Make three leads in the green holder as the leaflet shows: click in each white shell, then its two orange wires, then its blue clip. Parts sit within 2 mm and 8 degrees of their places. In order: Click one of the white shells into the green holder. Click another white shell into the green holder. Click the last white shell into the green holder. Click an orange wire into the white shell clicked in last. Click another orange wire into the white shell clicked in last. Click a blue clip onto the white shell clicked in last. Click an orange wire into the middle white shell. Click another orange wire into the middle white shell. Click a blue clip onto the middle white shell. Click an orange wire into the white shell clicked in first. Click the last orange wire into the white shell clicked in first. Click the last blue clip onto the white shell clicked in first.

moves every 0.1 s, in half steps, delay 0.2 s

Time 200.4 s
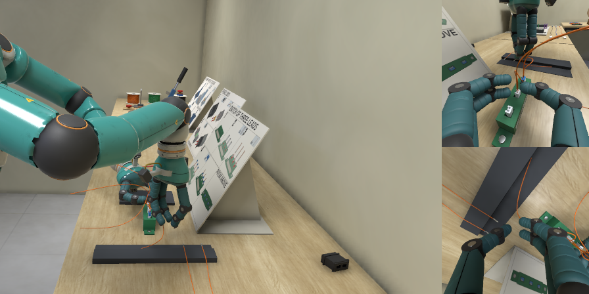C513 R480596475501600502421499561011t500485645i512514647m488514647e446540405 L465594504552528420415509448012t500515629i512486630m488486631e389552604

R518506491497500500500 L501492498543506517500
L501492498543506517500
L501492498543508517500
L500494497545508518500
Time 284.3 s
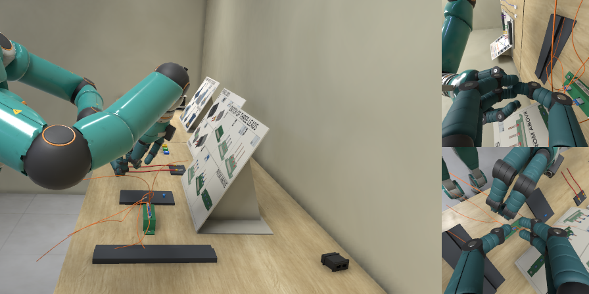C513 R458568493470583547535464587011t500485645i512514647m488513647e444543403 L452568491557524421500596529000t500505629i512496630m488496630e391545606

R517494450500478474500 L499502502499500502500
R503516448500470469500 L502504507491498508500i500503499m500503499
R486540457498466465500 L509510518481494520500t500497498i500504498m500504498
R467566474496464463500 L516522531467490538500t500496498i500505498m500505498
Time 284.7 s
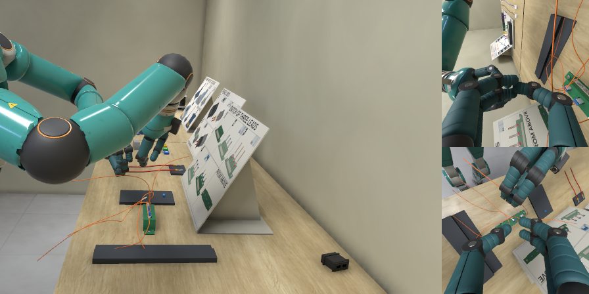C513 R462564488474585545526461589011t500485645i512514647m488513647e444540399 L451568491557523421500596528000t500505629i512496630m488496630e391545606

R458584489495464462500 L521528540456488552500
R456588503493464464500 L523532547449486559500t500496498
R462576515492464465500 L525532549447486562500
R473562530489462466500 L524534550446488564500
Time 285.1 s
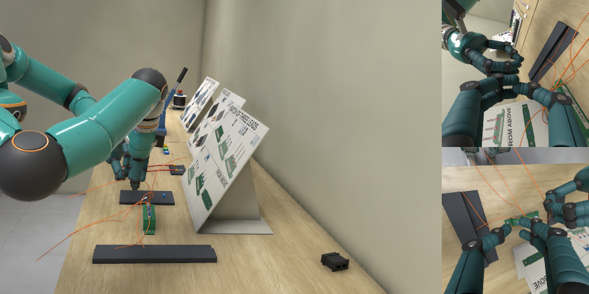C513 R457578480488592538487460591011t500485645i512514647m488513647e439545390 L455572497556520420473596505000t500504629i512498630m488497630e384551607

R485550544488462467500 L525532549447490562500
R491542552487462469500 L521534540447490562500
R491540552485462470500 L515536530447492562500
R493538551484462472500 L507540516450494562500e506508492
